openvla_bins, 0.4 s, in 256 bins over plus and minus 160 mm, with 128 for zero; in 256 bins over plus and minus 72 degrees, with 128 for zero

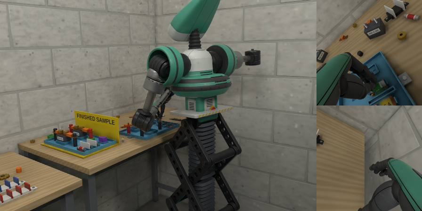R 231 -124 2105, 3 98 20, -49 -16 86, 96, tips 15 -12 123, 21 106 124, 4 106 125, -13 107 122, -28 104 102. L 5 79 1861, 2 98 22, 78 12 -62, 0, tips 14 -43 124, 24 -48 125, 6 -50 125, -10 -42 58, -21 -41 52. Base. Camera 502, -3 -98 -20

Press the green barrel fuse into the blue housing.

128 128 128 128 128 128 255 128 128 128 128 128 128 128 128 128 128 128 128 128 128 128 127 132 126 127 126 127 1 127 134 130 128 125 129 128 125 129 128 129 129 128 128 129 128 128 128
